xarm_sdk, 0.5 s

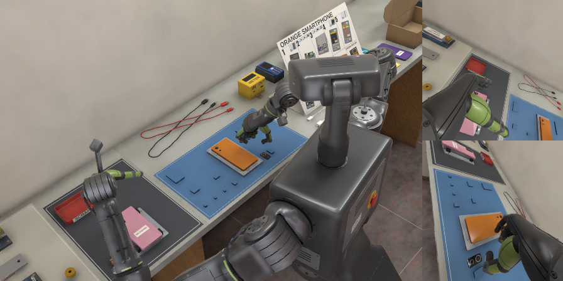R 410 -272 59, 1 0 -100, 83 55 1, 28, tips 16 17 108, 16 76 108, 6 44 74, -10 40 66, -21 39 59. L 541 191 229, 3 -83 -56, -88 -29 38, 96, tips 15 12 123, 21 -106 124, 4 -106 125, -13 -107 122, -28 -104 102. Base. Camera -269 730 1148, 49 -57 -66, -80 -60 -8
right.set_servo_cartesian([409.5, -271.5, 58.7, 179.5, 0.0, 123.5])
right.set_gripper_position(251)
right.move_thumb(15.6, 16.7, 107.6)
right.move_index(16.1, 76.5, 107.6)
right.move_middle(6.2, 43.5, 73.9)
right.move_ring(-10.0, 40.2, 65.8)
right.move_little(-21.0, 39.3, 59.3)
left.set_servo_cartesian([540.9, 191.0, 228.9, 146.0, -47.1, -45.2])
left.set_gripper_position(850)
left.move_thumb(15.0, 12.0, 123.1)
left.move_index(21.1, -105.7, 124.2)
left.move_middle(4.0, -106.2, 125.3)
left.move_ring(-12.6, -106.9, 121.5)
left.move_little(-28.2, -104.4, 102.2)
base.move(0.0, 0.0, 0.0)

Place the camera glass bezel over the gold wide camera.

right.set_servo_cartesian([381.5, -293.3, 29.0, 179.8, -0.1, 90.7])
right.set_gripper_position(250)
right.move_thumb(16.3, 16.7, 106.4)
right.move_index(15.9, 77.3, 107.3)
right.move_middle(5.8, 43.5, 74.1)
right.move_ring(-10.1, 40.3, 65.6)
right.move_little(-21.1, 39.5, 59.7)
left.set_servo_cartesian([541.2, 191.2, 228.6, 145.9, -47.2, -45.1])
base.move(-0.1, -0.1, 0.0)
